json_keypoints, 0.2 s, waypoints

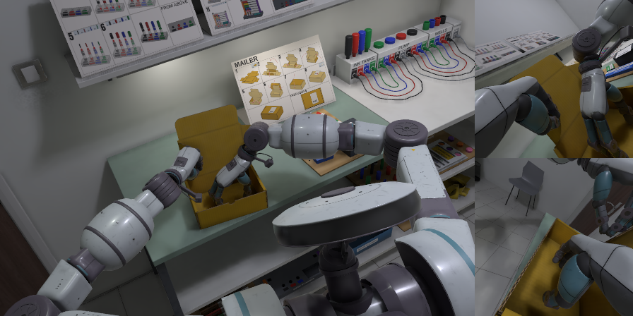R 761 79 822, 0 0 -100, -1 100 0, 70, tips 21 15 153, 29 107 154, 5 103 154. L 808 178 961, 54 -22 -81, -67 47 -57, 0, tips 21 -49 153, 30 -64 154, 6 -62 153. Base. Camera -269 260 1879, 75 -16 -64, -29 -95 -11
{"right": {"points": [760.8, 78.9, 942.4, 761.5, 33.8, 822.5, 760.9, 123.7, 822.4], "thumb": [20.8, 14.8, 152.8], "index": [29.5, 106.8, 154.0], "middle": [5.4, 103.3, 153.8]}, "left": {"points": [742.9, 204.4, 1058.7, 801.0, 183.0, 955.4, 814.5, 173.6, 966.9], "thumb": [21.2, -48.9, 153.1], "index": [29.9, -64.0, 154.4], "middle": [5.9, -62.0, 153.4]}, "base": [0.0, 0.0, 0.000]}

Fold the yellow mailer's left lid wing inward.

{"right": {"points": [761.3, 78.5, 934.4, 761.6, 31.8, 814.6, 761.1, 123.8, 814.1], "thumb": [21.7, 12.4, 153.0], "index": [29.5, 107.4, 154.1], "middle": [5.5, 103.6, 154.2]}, "left": {"points": [763.7, 193.3, 1057.0, 821.5, 171.5, 953.7, 835.0, 162.1, 965.1], "thumb": [21.5, -52.3, 151.9], "index": [29.7, -61.7, 153.5], "middle": [5.8, -63.2, 153.7]}, "base": [-0.3, -0.1, 0.000]}
